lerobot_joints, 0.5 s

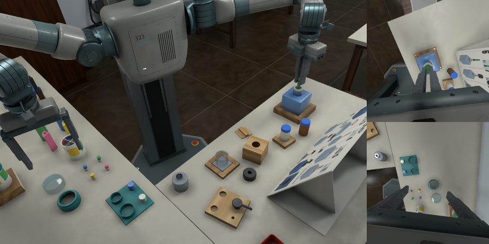R joints -8 125 8 119 120 -72 29, 437 -454 258, 0 0 -100, 0 -100 0, 128. L joints 95 79 -86 123 -85 97 -41, 447 443 156, 0 0 -100, 100 9 0, 11. Torso joints 648. Base. Camera 1116 -310 833, -70 26 -67, 44 89 -11
{"right_j1.pos": -8.1, "right_j2.pos": 124.8, "right_j3.pos": 7.7, "right_j4.pos": 119.1, "right_j5.pos": 120.2, "right_j6.pos": -72.4, "right_j7.pos": 29.3, "right_grip.pos": 100, "left_j1.pos": 94.6, "left_j2.pos": 79.0, "left_j3.pos": -86.1, "left_j4.pos": 123.1, "left_j5.pos": -84.8, "left_j6.pos": 96.5, "left_j7.pos": -40.7, "left_grip.pos": 9, "t1.pos": 647.9, "forward.pos": 0.0, "left.pos": 0.0, "turn_left.pos": 0.0}

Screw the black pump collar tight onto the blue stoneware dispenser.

{"right_j1.pos": -8.1, "right_j2.pos": 124.8, "right_j3.pos": 7.7, "right_j4.pos": 119.1, "right_j5.pos": 120.2, "right_j6.pos": -72.4, "right_j7.pos": 29.3, "right_grip.pos": 100, "left_j1.pos": 95.0, "left_j2.pos": 79.0, "left_j3.pos": -85.8, "left_j4.pos": 123.1, "left_j5.pos": -84.3, "left_j6.pos": 97.1, "left_j7.pos": -40.6, "left_grip.pos": 20, "t1.pos": 647.9, "forward.pos": 0.0, "left.pos": -0.1, "turn_left.pos": 0.0}
